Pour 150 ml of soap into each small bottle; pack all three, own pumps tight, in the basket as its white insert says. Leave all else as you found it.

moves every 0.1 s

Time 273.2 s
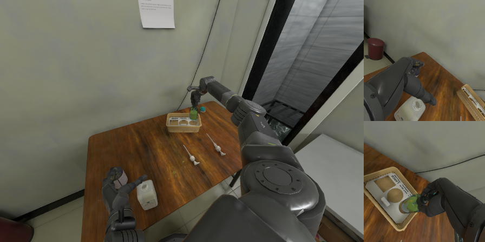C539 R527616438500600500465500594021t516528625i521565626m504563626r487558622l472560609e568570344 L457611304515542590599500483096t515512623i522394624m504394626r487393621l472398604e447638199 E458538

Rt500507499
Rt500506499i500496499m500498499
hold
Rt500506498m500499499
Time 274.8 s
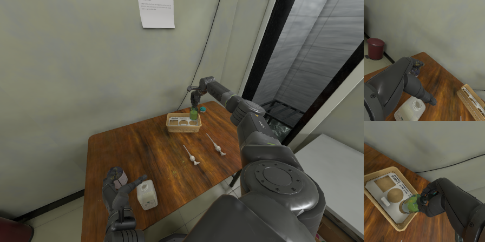C539 R527617438500600499466501594021t515528624i521565626m504563625r487558622l472560609e567570344 L456611304515542590599500483096t515512623i522394624m504394626r487393621l472398604e447638199 E458538

R500509501t501511498
R499514500t501510498
R499516500
R500516500t501508498i499495499
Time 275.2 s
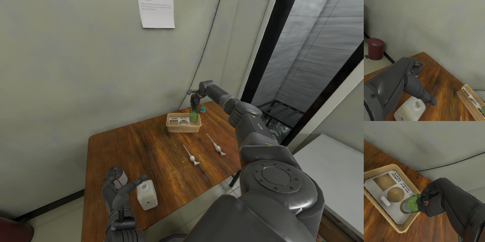C539 R527623439500600498466501594021t515528625i522565626m504563625r487558622l472560609e565572344 L457611304515542590599500483096t515512623i522394624m504394626r487393621l472398604e447638199 E458538

R500512499t501506499m500498499
R499508499t500505499i499496499
R499504498t500504499
Rt500504499i500496499m500499500
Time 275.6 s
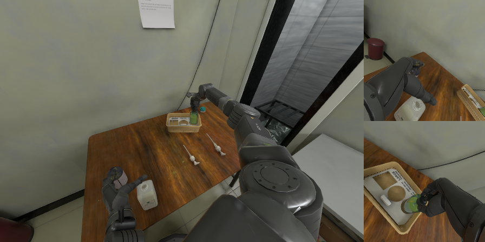C539 R527627439500600498466501594022t516527625i521565626m504563625r487558622l472560609e564574344 L456611304515542590599500483096t515512623i522394624m504394626r487393621l472398604e447638199 E458538

Rt500504499i500497499
Rt500505499i500496499
Rm500498499
Rt500507498
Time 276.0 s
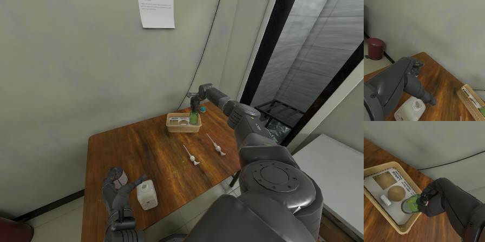C539 R528627439500600499466501594022t515527625i521565626m504563625r487558622l472560609e564574344 L457611304515542590599500483096t515512623i522394624m504394626r487393621l472398604e447638199 E458538

hold
Rt501508498
Rt501510498i500494499m500497499
Rt501513497i499492498
